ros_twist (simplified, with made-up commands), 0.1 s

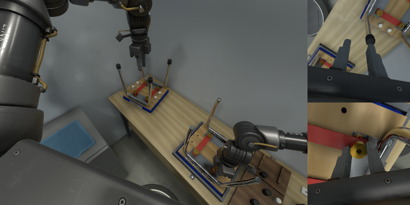R 360 -227 75, -7 -3 -100, -100 -6 7, 27. L 601 250 410, 0 -1 -100, 100 -2 0, 29. Base. Camera 124 25 753, 61 21 -76, 32 -95 0

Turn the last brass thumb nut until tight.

right_twist: {linear: {x: 0.000, y: 0.000, z: 0.005}, angular: {x: -0.11, y: -0.03, z: -1.12}}
right_gripper: {position: 0.037}
left_twist: {linear: {x: 0.000, y: 0.000, z: 0.000}, angular: {x: 0.00, y: 0.00, z: 0.00}}
left_gripper: {position: 0.029}
cmd_vel: {linear: {x: 0.000, y: 0.000}, angular: {z: 0.00}}
